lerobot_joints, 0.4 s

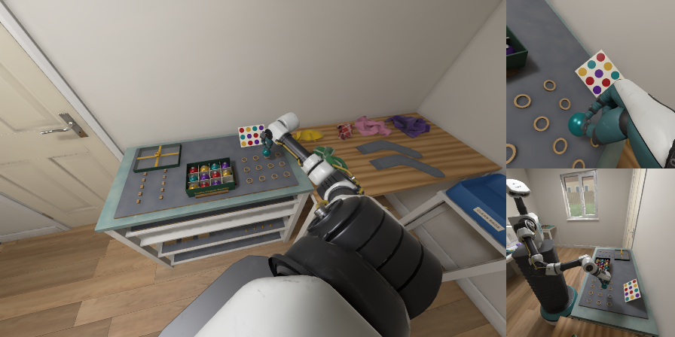R joints 13 48 83 43 -61 6, 490 -544 131, 0 -1 -100, 98 -18 0, 0, tips 15 36 124, 16 57 125, 7 44 64, -9 41 57, -22 41 52. Torso joints 447. Base. Head -42 49. Camera 49 -59 717, 49 -44 -75, -67 -74 0
{"j1.pos": 13.1, "j2.pos": 47.6, "j3.pos": 83.3, "j4.pos": 42.5, "j5.pos": -61.5, "j6.pos": 5.8, "grip.pos": 0, "thumb_x.pos": 15.3, "thumb_y.pos": 35.5, "thumb_z.pos": 124.3, "index_x.pos": 16.0, "index_y.pos": 56.6, "index_z.pos": 125.4, "middle_x.pos": 6.7, "middle_y.pos": 43.7, "middle_z.pos": 63.8, "ring_x.pos": -9.4, "ring_y.pos": 40.9, "ring_z.pos": 57.0, "little_x.pos": -21.6, "little_y.pos": 40.9, "little_z.pos": 51.6, "t1.pos": 447.5, "forward.pos": 0.0, "left.pos": 0.0, "turn_left.pos": 0.0, "pan.pos": -41.9, "tilt.pos": 48.8}

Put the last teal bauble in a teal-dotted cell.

{"j1.pos": 11.3, "j2.pos": 39.8, "j3.pos": 96.8, "j4.pos": 38.3, "j5.pos": -69.4, "j6.pos": 3.6, "grip.pos": 0, "thumb_x.pos": 17.3, "thumb_y.pos": 47.4, "thumb_z.pos": 120.1, "index_x.pos": 17.5, "index_y.pos": 44.7, "index_z.pos": 121.2, "middle_x.pos": 6.7, "middle_y.pos": 44.8, "middle_z.pos": 63.2, "ring_x.pos": -10.1, "ring_y.pos": 43.5, "ring_z.pos": 55.5, "little_x.pos": -21.5, "little_y.pos": 41.9, "little_z.pos": 50.9, "t1.pos": 447.5, "forward.pos": 0.1, "left.pos": 0.0, "turn_left.pos": 0.0, "pan.pos": -41.9, "tilt.pos": 48.8}
